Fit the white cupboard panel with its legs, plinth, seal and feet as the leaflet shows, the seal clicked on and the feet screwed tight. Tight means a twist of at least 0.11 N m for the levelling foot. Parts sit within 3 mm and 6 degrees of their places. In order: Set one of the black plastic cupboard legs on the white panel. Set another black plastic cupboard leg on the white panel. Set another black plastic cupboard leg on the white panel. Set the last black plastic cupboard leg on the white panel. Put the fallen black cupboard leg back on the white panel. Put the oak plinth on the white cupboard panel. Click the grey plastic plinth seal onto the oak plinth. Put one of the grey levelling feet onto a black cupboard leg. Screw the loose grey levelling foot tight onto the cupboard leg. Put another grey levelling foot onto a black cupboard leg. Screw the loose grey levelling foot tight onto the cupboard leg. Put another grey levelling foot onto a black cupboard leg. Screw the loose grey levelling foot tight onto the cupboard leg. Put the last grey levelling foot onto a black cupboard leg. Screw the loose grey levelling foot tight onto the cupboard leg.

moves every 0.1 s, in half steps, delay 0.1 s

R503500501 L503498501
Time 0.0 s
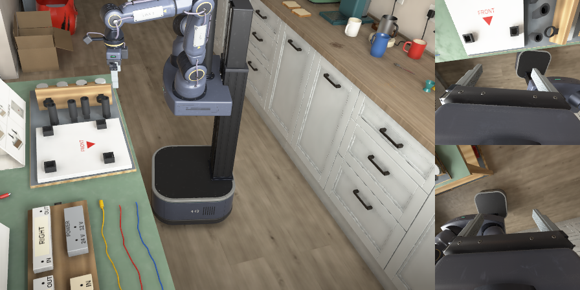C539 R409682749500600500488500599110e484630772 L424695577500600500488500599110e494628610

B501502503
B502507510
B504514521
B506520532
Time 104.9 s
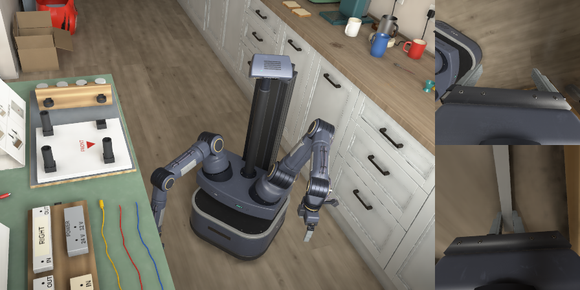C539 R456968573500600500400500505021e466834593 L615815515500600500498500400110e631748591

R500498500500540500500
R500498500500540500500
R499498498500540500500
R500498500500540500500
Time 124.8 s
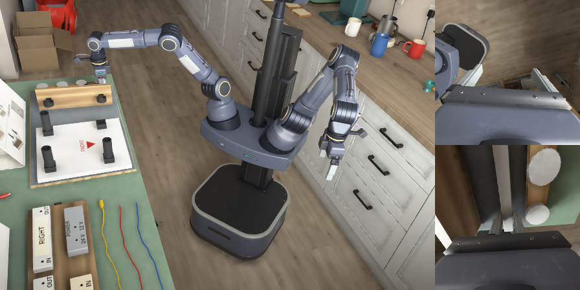C539 R391752645501600501467500594021e467679641 L614731515500600500498500400110e631664591

R506524498498500501500
R505526496
R504518499499500503515
hold
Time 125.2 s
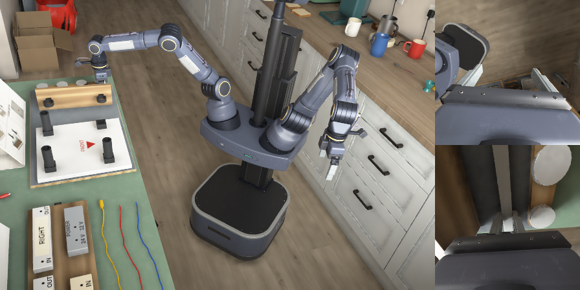C539 R391756645501600500467500594021e467680640 L614731515500600500498500400110e631664591

R503502501
hold
hold
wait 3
R505462503500496500500
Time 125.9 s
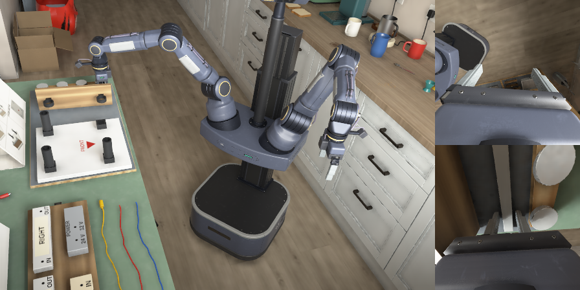C539 R392757645500600500467500594036e468679640 L614731515500600500498500400110e631664591

R516430505500494500500
R552430516500488500500
R587458528500484500500
R606478534500482500500
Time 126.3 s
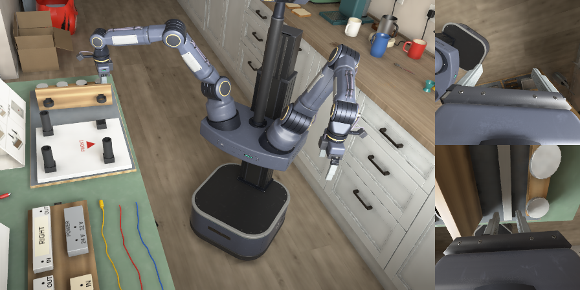C539 R396747646500600500462500593036e473674644 L614731515500600500498500400110e631664591

R612486532499480498500
R597494518499474498500
R580500505500468500500
R571502491502462499500
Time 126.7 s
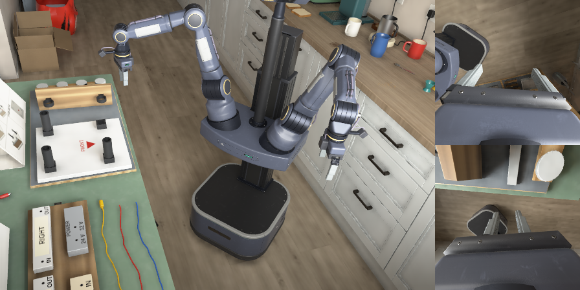C539 R417744652500600499449500586036e492664664 L615731515500600500498500400110e631664591

R563502479501462497520
R556502465499460498500
R553504457500460500500
R549504452500460500500
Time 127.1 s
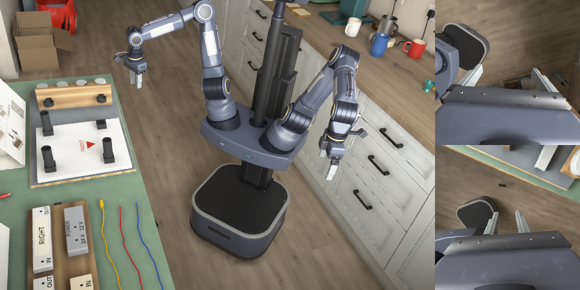C539 R430745647500600500427500568036e498665681 L614731515500600500498500400110e631664591

R546506449500460500500e497508518
R545506445499460498500e492506509
R544506447499460498500
R540506449500460500500
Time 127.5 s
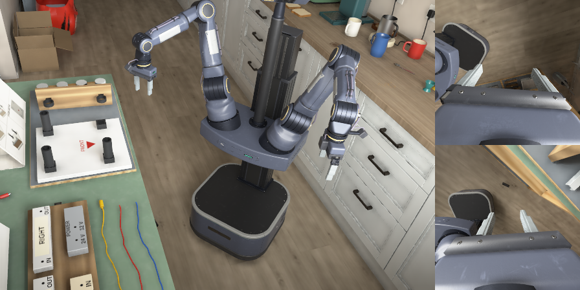C539 R440746637500600500411500545056e498667685 L615731515500600500498500400110e631664591

R536508450500460500500
R535510448500462500500
R534512444500462500500
R533512441497460499500
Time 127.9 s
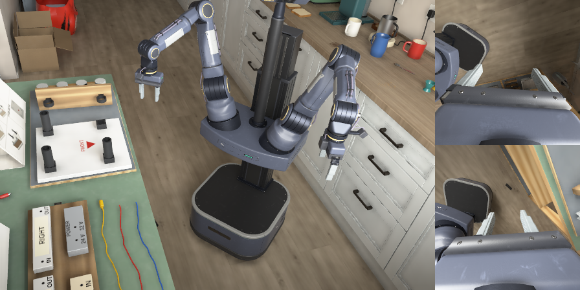C539 R448748626500600500402500517056e497666683 L614731515500600500498500400110e631664591

R530512439497460499500
R525512447500466500500
R518510458500474500500
R511506475498484501500
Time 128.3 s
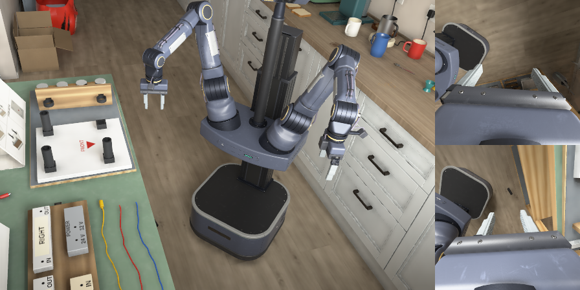C539 R454751614500600500400500490056e495664674 L615731515500600500498500400110e631664591

hold
hold
R501498502
L501500502
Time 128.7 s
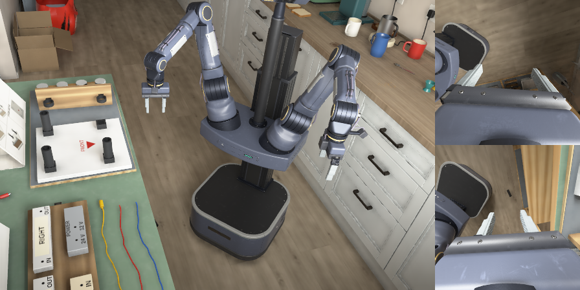C539 R455751610500600499401500483056e495664672 L615731515500600500498500400110e631664591

R501502502 L501504502
R501510502e499512498 L501510502e500512500
R501518502e499522498 L501516502e500522500
R501524502e500530500 L501524502e500530500
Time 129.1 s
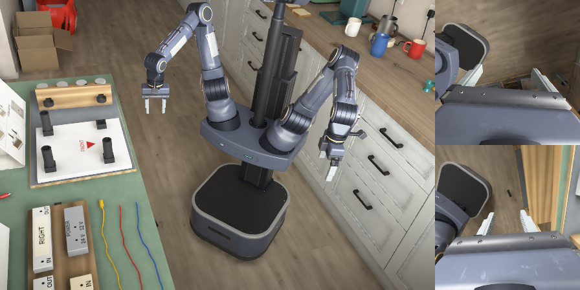C539 R455753610500600499401500483056e495665671 L615733515500600500498500400110e631665591

R499530503e500534500 L501530502e500534500
R501540502e499540498 L501540502e500540500
R501548502e499542496 L501548502e500544500
R501554502e499542492 L501554502e499544498
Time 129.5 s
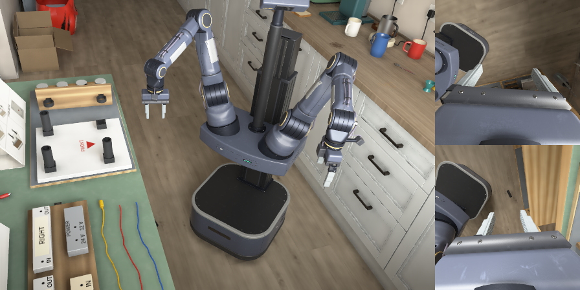C539 R455760610500600499401500483056e495671671 L614740515500600500498500400110e631672591

R501548502e499542496 L501548502e499544498
R502544499500500500500e499542498 L501544502e500542500
R501542502e500544500 L501542502e500542500
R501542502e499544498 L501542502e500544500
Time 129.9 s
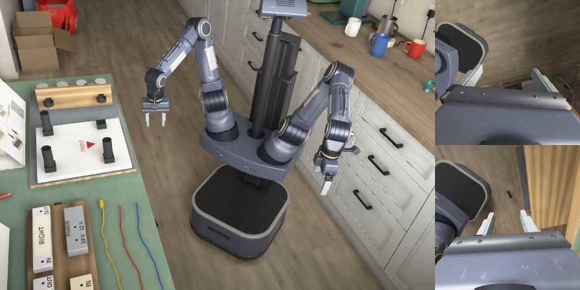C539 R455771610500600500401500483056e495680671 L614750515500600500498500400110e631680591

R501542502e500544500 L501542502e500544500
R501540502e500544500 L503540501e500544500
R501542502e500544500 L503540501e500544500
R501544502e500544500 L501542502e500544500
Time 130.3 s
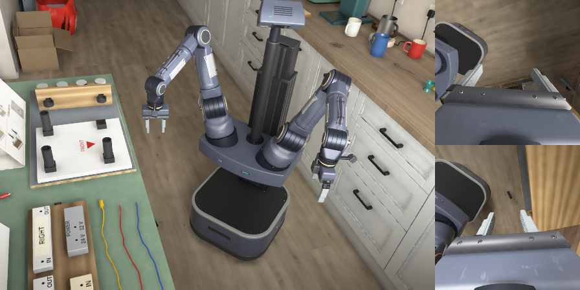C539 R455780610500600500401500483056e495689670 L615759515500600500498500400110e631690591

R501542502e498544501 L501542502e500544500
R501540502e498544501 L501540502e500544500
R501542502e500544500 L501542502e500544500
R500542500e500542500 L501540502e500542500
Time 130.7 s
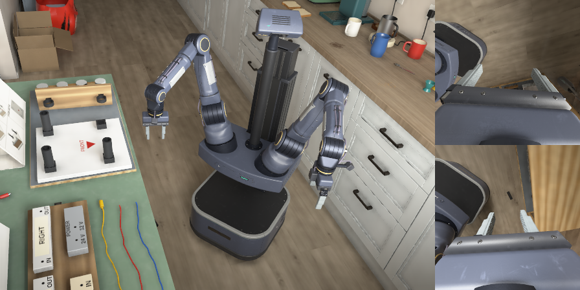C539 R455789611500600500401500483056e495698671 L615768515500600500498500400110e631699591

R500542500e500542500 L501542502e500542500
R501540502e500542500 L501540502e500542500
R501538502e500542500 L501540502e500542500
R501542502e500542500 L500542500e500542500
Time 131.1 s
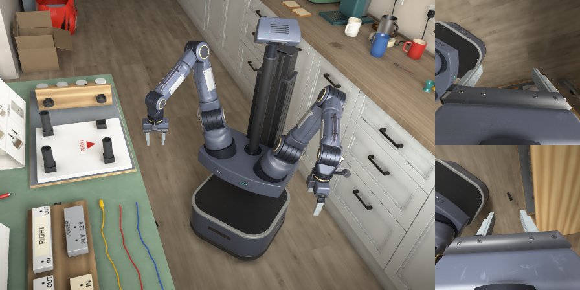C539 R455798610500600500401500483056e495707671 L615777515500600500498500400110e631707591

R501542502e500542500 L500542500e500542500
R501542502e500544500 L501540502e500542500
R500540500e500544500 L501540502e500544500
R501542502e500544500 L501542502e500544500
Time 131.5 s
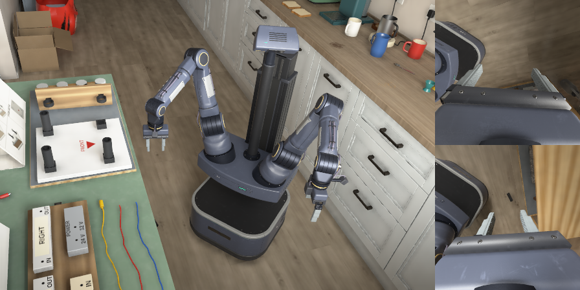C539 R455806610500600500401500483056e495716671 L615786515500600500498500400110e631716591

R501544502e500544500 L501544502e500544500
R501542502e500542500 L501542502e500542500
R500542500e500544500 L501542502e500544500
R500540500e500544500 L500542500e500544500
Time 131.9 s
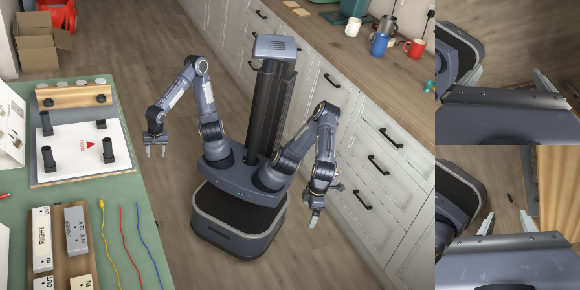C539 R455815611500600500401500483056e495725671 L615794515500600500498500400110e631725591

R501542502e500544500 L500542500e500544500
R501542502e500544500 L501540502e500544500
R500542500e500542500 L501540502e500542500
R500542500e500544500 L501542502e500542500
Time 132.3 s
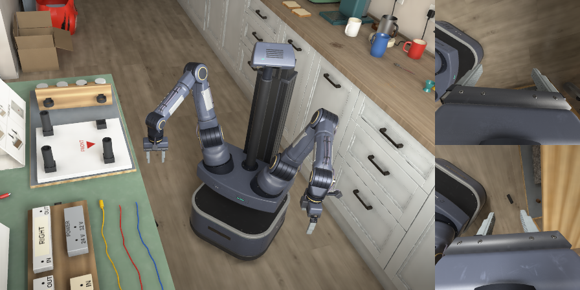C539 R455823610500600500401500483056e495734671 L615803515500600500498500400110e631734591

R501540502e500544500 L500540500e500542500
R501536502e499544504 L501536502e500544500
R501528502e500544506 L501528502e501542502
R501522502e499532504 L501522502e501532502
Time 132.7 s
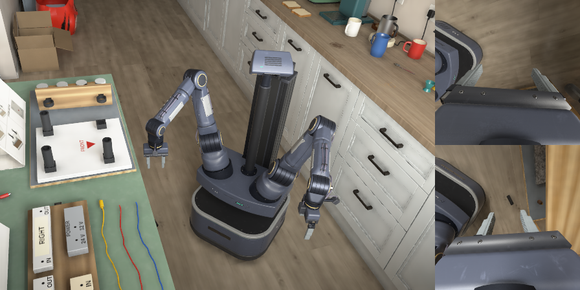C539 R455833610500600500401500483056e495743671 L615812515500600500498500400110e631743591

R500514500e500518500 L500514500e500518500
hold
hold
hold
R501538510505496503500
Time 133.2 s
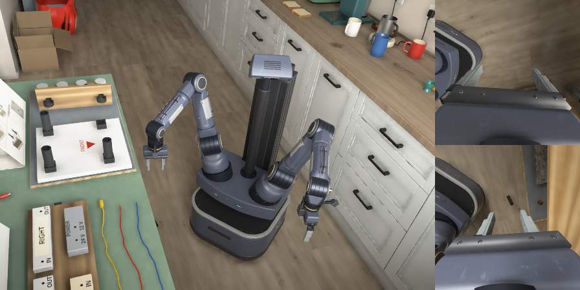C539 R455835610500600500401500483056e495748671 L614814515500600500498500400110e631748591

R497578518512492504500
R496602525515490506500
R496608525515490506500
R496610527515490508500
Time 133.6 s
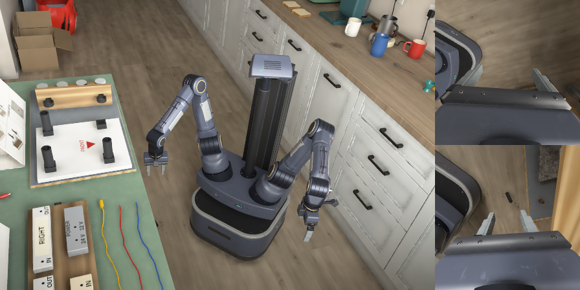C539 R455848613497600506402499479056e495747662 L614815515500600500498500400110e631748591

R496610525517490507500
R494610527517490507500
R496608525515490508500
R496610527515490508500
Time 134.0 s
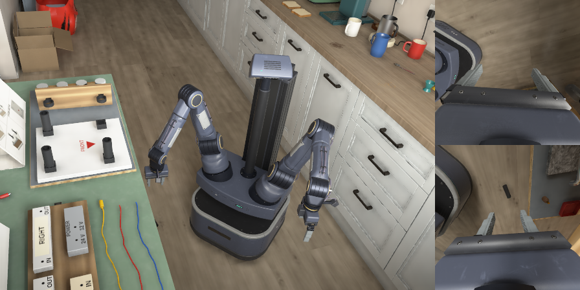C539 R453871618492598518404498472056e491750639 L614815515500600500498500400110e631748591

R494610525515490508500
R494608525515488508500
R496608525515488508500
R496610525517490507500
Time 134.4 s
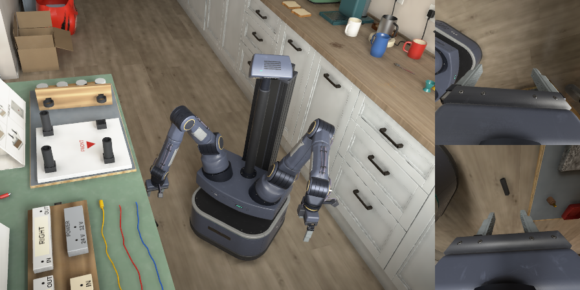C539 R452894624486595528407497464056e484764613 L614815515500600500498500400110e631748591

R493610523517490507500
R493610523515488506500
R496608525515488506500
R496608525515490508500
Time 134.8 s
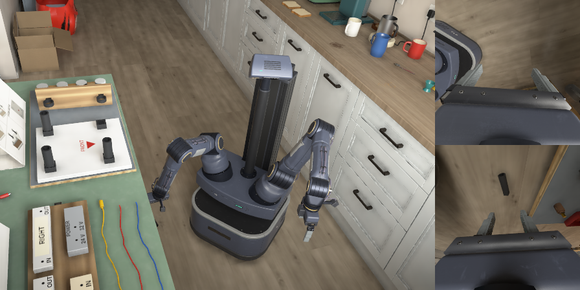C539 R451918629479590538410497457056e484791590 L614815515500600500498500400110e631748591

R495606523515490508500
R495608523515490508500
R495606523516490505500 L501498502
R496592520515490506500
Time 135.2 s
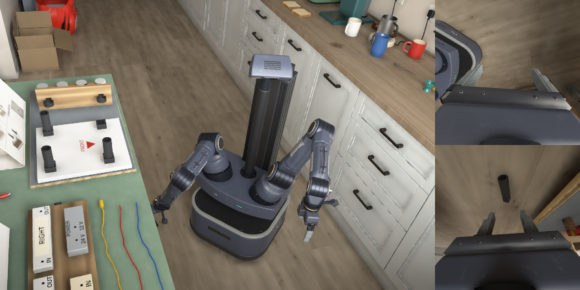C539 R450941634471584547414499450056e490822578 L615815515500600500498500400110e631748591

R497576516510492505500
R497542509505494503500
R499514503
R500500500
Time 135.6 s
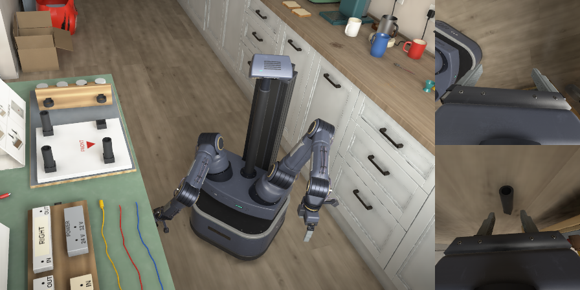C539 R449956637466579552416500445056e495842578 L615814515500600500498500400110e631748591

hold
hold
hold
R500500500
R497500499
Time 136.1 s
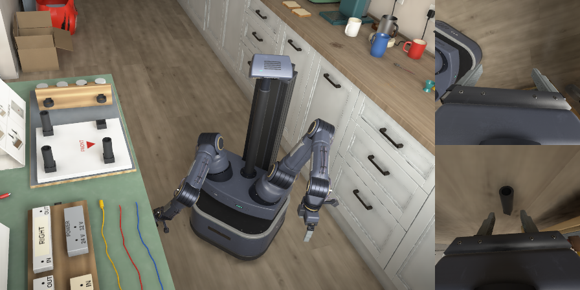C539 R449956637466579551417500445056e495842578 L615815515500600500498500400110e631748591

hold
hold
hold
R500524500
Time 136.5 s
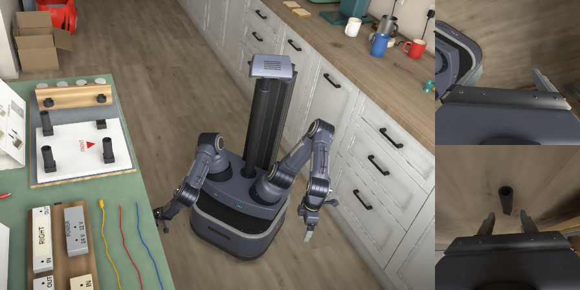C539 R449956637466579551417500445056e495842578 L615815515500600500498500400110e631748591

R500548500500502500500
R501554502
R500542500
R500530500
